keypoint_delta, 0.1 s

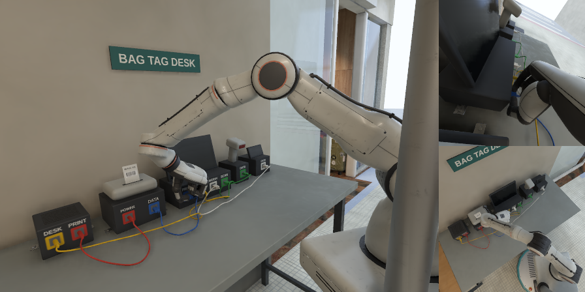R -130 386 853, -11 97 20, 87 0 49, 0, tips 19 52 152, 26 82 157, 9 64 89, -15 61 79, -31 59 72. Base. Camera 1268, -1 20 98, 100 5 0

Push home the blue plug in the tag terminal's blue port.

R491498507500499500501499500t510524487i506474483m500500500r500501500l501500500 B500500500
